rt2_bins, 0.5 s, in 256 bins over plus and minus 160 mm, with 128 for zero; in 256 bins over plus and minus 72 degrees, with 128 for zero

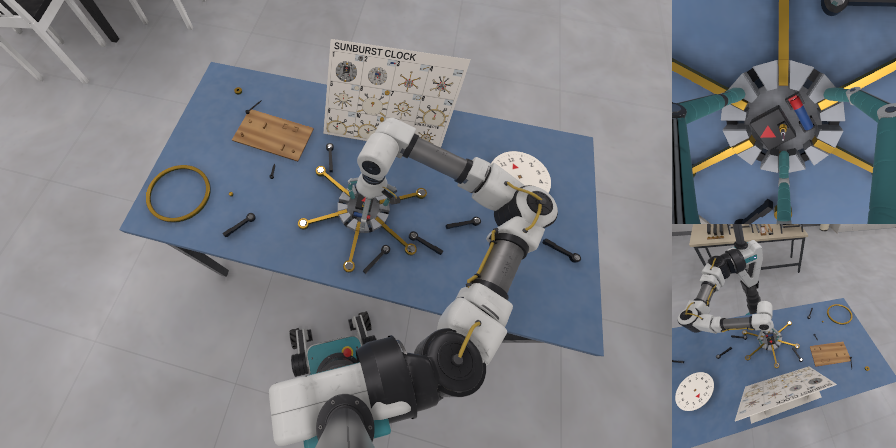R 506 -202 850, -1 0 -100, -5 100 0, 111, tips 0 -62 199, 54 32 199, -53 31 200. Base. Camera 134 -19 1754, 35 -8 -93, -22 -98 0

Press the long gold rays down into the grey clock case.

0 128 128 128 128 128 128 67 128 128 128 128 128 128 125 129 127 128 128 128
